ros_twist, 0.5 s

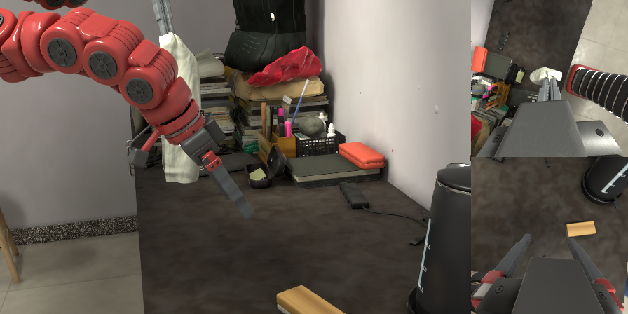R 557 -438 156, 50 7 -86, 14 -99 0, 79. L 503 19 386, 12 -28 -95, -92 -39 0, 3. Camera 415 -1273 474, 16 95 -28, 98 -18 -5

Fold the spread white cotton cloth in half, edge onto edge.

right_twist: {linear: {x: 0.000, y: 0.000, z: 0.000}, angular: {x: 0.00, y: 0.00, z: 0.00}}
right_gripper: {position: 0.079}
left_twist: {linear: {x: 0.000, y: 0.000, z: 0.000}, angular: {x: 0.00, y: 0.00, z: 0.00}}
left_gripper: {position: 0.002}
